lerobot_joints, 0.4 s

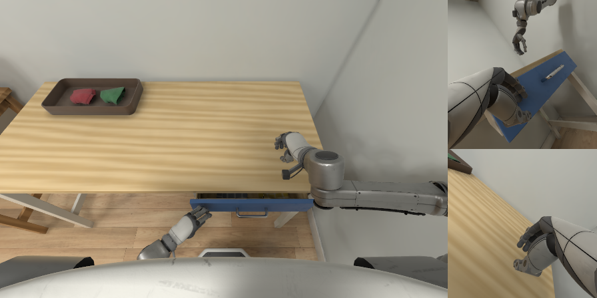R joints 30 65 -78 132 -15 -65 92, 500 -209 943, 28 5 -96, 95 15 28, 27, tips 15 29 134, 25 72 135, 6 72 135, -11 72 132. L joints -21 26 -48 90 3 28 -1, 321 76 720, 52 -52 -67, -48 48 -74, 28, tips 15 -28 134, 25 -73 135, 6 -73 135, -11 -73 131. Torso joints 835. Base. Head 0 56. Camera 123 -1 1522, 56 0 -83, 0 -100 0
{"right_j1.pos": 29.6, "right_j2.pos": 64.5, "right_j3.pos": -77.5, "right_j4.pos": 132.2, "right_j5.pos": -15.1, "right_j6.pos": -64.7, "right_j7.pos": 92.0, "right_grip.pos": 26, "right_thumb_x.pos": 15.1, "right_thumb_y.pos": 29.3, "right_thumb_z.pos": 133.9, "right_index_x.pos": 24.8, "right_index_y.pos": 72.0, "right_index_z.pos": 135.1, "right_middle_x.pos": 6.5, "right_middle_y.pos": 72.1, "right_middle_z.pos": 135.4, "right_ring_x.pos": -11.3, "right_ring_y.pos": 72.4, "right_ring_z.pos": 131.6, "left_j1.pos": -21.0, "left_j2.pos": 26.2, "left_j3.pos": -47.6, "left_j4.pos": 89.8, "left_j5.pos": 3.3, "left_j6.pos": 28.3, "left_j7.pos": -0.7, "left_grip.pos": 27, "left_thumb_x.pos": 14.9, "left_thumb_y.pos": -28.3, "left_thumb_z.pos": 134.4, "left_index_x.pos": 25.2, "left_index_y.pos": -73.0, "left_index_z.pos": 134.9, "left_middle_x.pos": 6.4, "left_middle_y.pos": -72.8, "left_middle_z.pos": 135.2, "left_ring_x.pos": -11.5, "left_ring_y.pos": -73.0, "left_ring_z.pos": 130.9, "t1.pos": 835.0, "forward.pos": 0.0, "left.pos": 0.0, "turn_left.pos": 0.0, "pan.pos": 0.1, "tilt.pos": 55.9}

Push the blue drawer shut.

{"right_j1.pos": 29.7, "right_j2.pos": 64.5, "right_j3.pos": -77.5, "right_j4.pos": 132.1, "right_j5.pos": -15.0, "right_j6.pos": -64.7, "right_j7.pos": 91.9, "right_grip.pos": 26, "right_thumb_x.pos": 15.0, "right_thumb_y.pos": 28.6, "right_thumb_z.pos": 133.8, "right_index_x.pos": 24.8, "right_index_y.pos": 72.1, "right_index_z.pos": 135.2, "right_middle_x.pos": 6.4, "right_middle_y.pos": 72.2, "right_middle_z.pos": 135.5, "right_ring_x.pos": -11.3, "right_ring_y.pos": 72.6, "right_ring_z.pos": 131.7, "left_j1.pos": -20.2, "left_j2.pos": 26.2, "left_j3.pos": -47.7, "left_j4.pos": 89.2, "left_j5.pos": 3.7, "left_j6.pos": 28.6, "left_j7.pos": -0.1, "left_grip.pos": 28, "left_thumb_x.pos": 14.8, "left_thumb_y.pos": -27.6, "left_thumb_z.pos": 133.8, "left_index_x.pos": 25.2, "left_index_y.pos": -73.3, "left_index_z.pos": 135.2, "left_middle_x.pos": 6.4, "left_middle_y.pos": -72.8, "left_middle_z.pos": 135.2, "left_ring_x.pos": -12.5, "left_ring_y.pos": -75.4, "left_ring_z.pos": 131.3, "t1.pos": 835.0, "forward.pos": 0.0, "left.pos": -0.1, "turn_left.pos": 0.0, "pan.pos": 0.1, "tilt.pos": 55.9}
